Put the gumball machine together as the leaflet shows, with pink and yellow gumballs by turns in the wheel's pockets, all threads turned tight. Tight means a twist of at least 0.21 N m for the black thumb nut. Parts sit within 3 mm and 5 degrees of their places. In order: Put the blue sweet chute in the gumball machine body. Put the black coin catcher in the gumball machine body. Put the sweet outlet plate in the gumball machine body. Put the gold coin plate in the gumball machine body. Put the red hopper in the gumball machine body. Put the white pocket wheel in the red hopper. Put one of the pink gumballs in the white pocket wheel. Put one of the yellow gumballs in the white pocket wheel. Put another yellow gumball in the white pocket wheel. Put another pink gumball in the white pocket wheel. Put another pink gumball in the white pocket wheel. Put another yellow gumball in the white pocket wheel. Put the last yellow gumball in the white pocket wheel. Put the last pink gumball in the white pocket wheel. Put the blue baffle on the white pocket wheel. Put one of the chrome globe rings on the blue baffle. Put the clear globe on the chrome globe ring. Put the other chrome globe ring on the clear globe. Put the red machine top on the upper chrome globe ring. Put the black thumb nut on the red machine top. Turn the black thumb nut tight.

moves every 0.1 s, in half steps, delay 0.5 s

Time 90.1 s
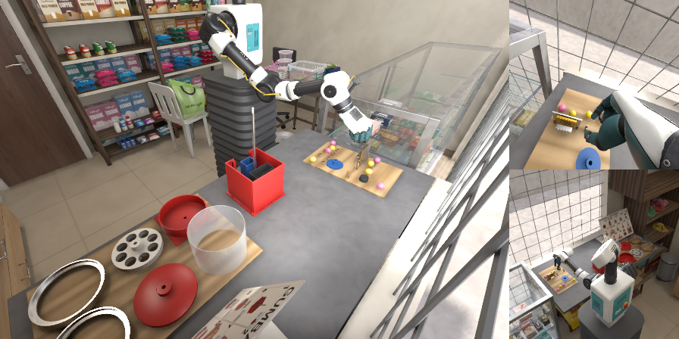C538 R598614439521595521563503422013t514527625i515566626m507543574r490540566l479539560e513584501

hold
hold
hold
hold
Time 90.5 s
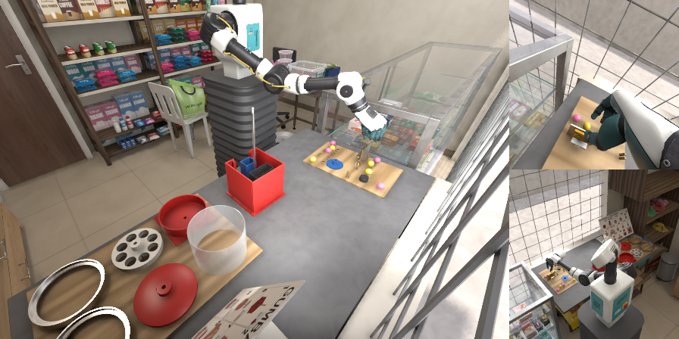C538 R610616444517597518571500430013t514527625i515566626m507543574r490540566l479539560e521575502

R498496502
hold
hold
R498496504
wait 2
R495516508
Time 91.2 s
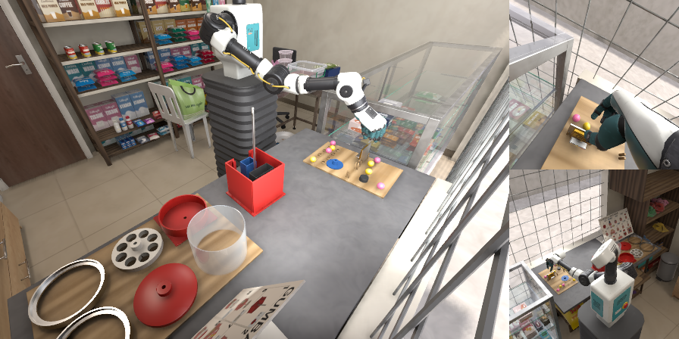C538 R609616444518597518571500430013t514527625i515566626m507543574r490540566l479539560e521575502

R493534511502498498500
R493544511
R496538506
R498534504
